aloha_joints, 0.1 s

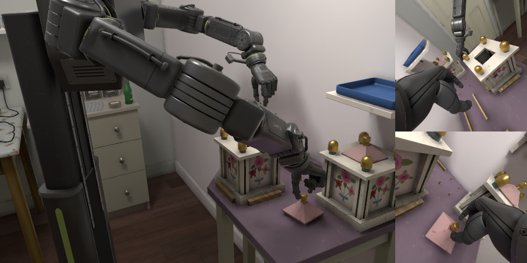R joints 69 36 -109 84 46 -25 40, 546 -112 68, 0 0 -100, 80 60 0, 19, tips 13 17 104, 13 61 105, 6 36 62, -8 34 55, -18 33 50. L joints 74 63 -91 111 91 -43 -23, 468 179 222, 0 0 -100, -42 91 0, 19, tips 13 -17 104, 13 -62 105, 5 -36 62, -8 -34 56, -18 -33 50. Torso joints 851. Base. Camera 352 -877 555, -8 92 -37, 100 6 -6
[1.284, 1.096, -1.581, 1.938, 1.582, -0.757, -0.396, 0.24, 0.013, -0.017, 0.104, 0.013, -0.062, 0.105, 0.005, -0.036, 0.062, -0.008, -0.034, 0.056, -0.018, -0.033, 0.050, 1.202, 0.624, -1.897, 1.469, 0.805, -0.442, 0.704, 0.23, 0.013, 0.017, 0.104, 0.013, 0.061, 0.105, 0.006, 0.036, 0.062, -0.008, 0.034, 0.055, -0.018, 0.033, 0.050, 0.851, 0.000, 0.000, 0.000]

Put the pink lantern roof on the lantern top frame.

[1.284, 1.096, -1.581, 1.938, 1.582, -0.756, -0.396, 0.25, 0.014, -0.017, 0.104, 0.013, -0.061, 0.105, 0.005, -0.036, 0.062, -0.008, -0.034, 0.055, -0.017, -0.033, 0.050, 1.176, 0.609, -1.892, 1.435, 0.790, -0.424, 0.706, 0.23, 0.013, 0.017, 0.104, 0.013, 0.061, 0.105, 0.006, 0.036, 0.062, -0.008, 0.034, 0.055, -0.017, 0.033, 0.050, 0.851, 0.000, 0.000, 0.000]
